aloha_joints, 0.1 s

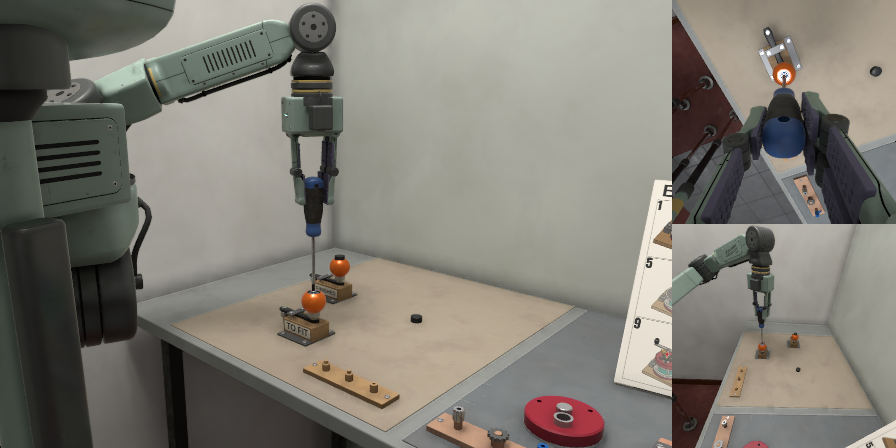R joints -57 111 66 99 64 109 -105, 671 22 249, 0 0 -100, 81 -58 0, 29. Torso joints 587. Camera -93 -492 409, 83 51 -22, 52 -85 0
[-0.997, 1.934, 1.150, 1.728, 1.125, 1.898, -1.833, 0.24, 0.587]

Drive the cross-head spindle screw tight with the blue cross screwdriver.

[-1.001, 1.917, 1.146, 1.737, 1.132, 1.901, -1.373, 0.17, 0.587]
